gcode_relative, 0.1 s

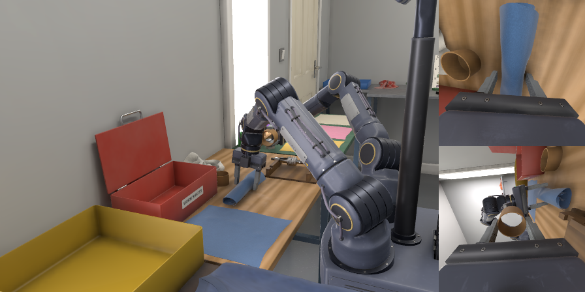R 470 -298 154, 0 100 0, 0 0 -100, 58. L 496 -122 22, 14 1 -99, -99 0 -14, 62. Camera -61 1112 560, 45 -85 -28, -89 -46 -4

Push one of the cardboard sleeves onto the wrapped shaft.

T1 G91 G1 X0.0 Y0.0 Z0.0 A0.0 B0.0 C0.0 S56.5
T2 G91 G1 X-0.9 Y0.3 Z0.1 A-0.4 B0.0 C0.0 S57.4
